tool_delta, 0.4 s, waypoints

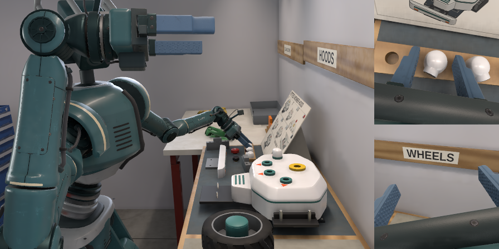R 17 6 529, 99 7 9, 11 -25 -96, 110. L 254 517 1603, 69 72 -13, -19 1 -98, 46. Base. Camera 550, -2 24 97, 100 7 0

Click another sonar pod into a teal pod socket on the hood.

R500500500 L500500500500501500460 B500500500
